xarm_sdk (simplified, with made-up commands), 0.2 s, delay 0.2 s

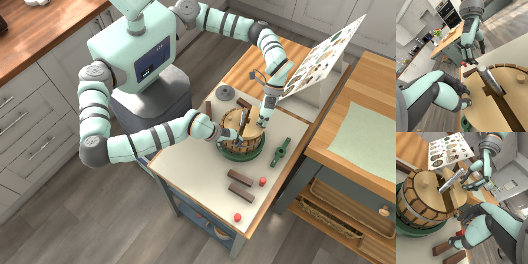R 549 -70 170, 11 1 -99, 65 75 7, 38, tips 13 14 105, 20 65 106, 5 64 105. L 583 65 195, -10 -3 -99, -52 85 3, 6, tips 13 -28 104, 20 -46 106, 5 -48 105. Base. Camera 793 -448 1016, -37 35 -86, 75 65 -6
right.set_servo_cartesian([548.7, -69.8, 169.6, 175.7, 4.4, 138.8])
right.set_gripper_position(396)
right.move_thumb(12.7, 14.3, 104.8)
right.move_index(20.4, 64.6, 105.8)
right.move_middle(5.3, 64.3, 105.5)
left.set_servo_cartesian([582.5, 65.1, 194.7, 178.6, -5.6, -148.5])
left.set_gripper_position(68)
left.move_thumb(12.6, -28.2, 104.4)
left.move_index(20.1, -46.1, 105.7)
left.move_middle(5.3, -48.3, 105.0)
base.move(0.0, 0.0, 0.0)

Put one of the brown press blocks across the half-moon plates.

right.set_servo_cartesian([570.6, -84.0, 138.0, 177.1, 7.6, 156.2])
right.set_gripper_position(399)
right.move_thumb(12.8, 14.2, 104.8)
right.move_index(20.4, 64.7, 105.8)
right.move_middle(5.1, 64.2, 105.4)
left.set_servo_cartesian([577.4, 54.8, 192.7, 179.0, -5.6, -152.0])
left.set_gripper_position(0)
left.move_thumb(13.6, -38.4, 101.4)
left.move_index(18.8, -40.8, 103.7)
left.move_middle(4.6, -43.1, 103.2)
base.move(0.1, 0.1, 0.0)
